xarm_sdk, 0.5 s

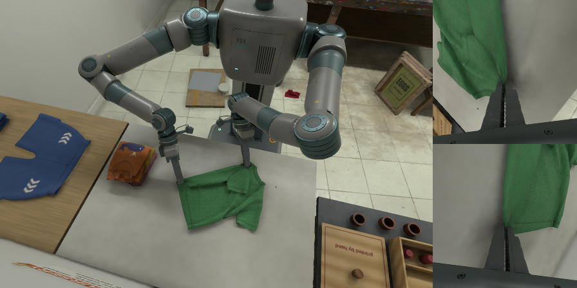R 581 -191 25, 50 29 -82, 71 41 57, 4. L 439 53 24, 50 28 -82, -71 -41 -57, 4. Base. Camera 882 56 875, -50 -15 -85, -25 97 -2
right.set_servo_cartesian([581.2, -191.0, 24.8, 144.9, -0.1, 120.0])
right.set_gripper_position(25)
left.set_servo_cartesian([438.8, 53.3, 24.3, -145.0, 0.0, -60.4])
left.set_gripper_position(25)
base.move(0.0, 0.0, 0.0)

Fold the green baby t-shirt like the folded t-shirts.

right.set_servo_cartesian([581.4, -191.3, 25.1, 144.9, -0.1, 120.0])
right.set_gripper_position(91)
left.set_servo_cartesian([438.5, 53.3, 24.7, -144.9, -0.1, -60.1])
left.set_gripper_position(91)
base.move(0.0, -0.1, 0.0)
